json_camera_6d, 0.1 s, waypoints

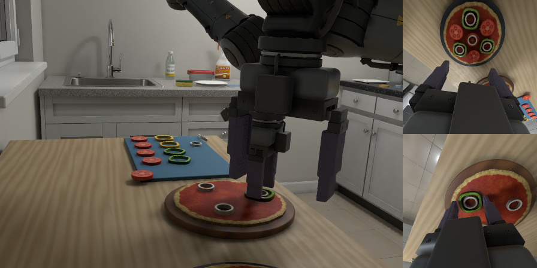R 117 102 795, -4 97 23, -48 18 -86, 60. L 88 48 454, -5 97 23, -83 -17 54, 94. Base. Camera 1180, 4 -97 -23
{"right": {"position": [0.117, 0.102, 0.795], "rotation": [0.875, 0.148, -0.460, -0.482, 0.183, -0.857], "gripper": 0.060}, "left": {"position": [0.088, 0.048, 0.454], "rotation": [-0.563, 0.164, -0.810, -0.825, -0.166, 0.540], "gripper": 0.094}, "base": [0.000, 0.000, 0.000]}

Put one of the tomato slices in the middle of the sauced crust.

{"right": {"position": [0.081, 0.073, 0.806], "rotation": [0.870, 0.149, -0.470, -0.491, 0.180, -0.852], "gripper": 0.057}, "left": {"position": [0.087, 0.047, 0.454], "rotation": [-0.565, 0.162, -0.809, -0.824, -0.163, 0.542], "gripper": 0.094}, "base": [0.000, 0.000, 0.000]}
